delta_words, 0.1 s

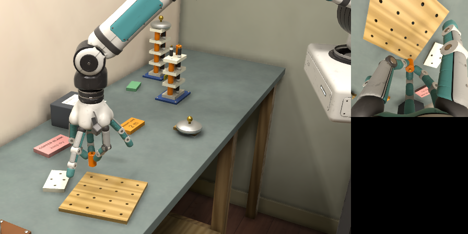R -177 598 1025, 0 100 0, -79 0 61, 14, tips 0 -15 145, 99 -32 140, 9 13 146, -8 12 146, -99 -33 140. Camera 673, 2 43 90, 100 -5 0

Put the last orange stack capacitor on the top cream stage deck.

R right 17 up 18 away 50 ccw 3 close 14t500523484i495502503m488481486r512484487l506502503
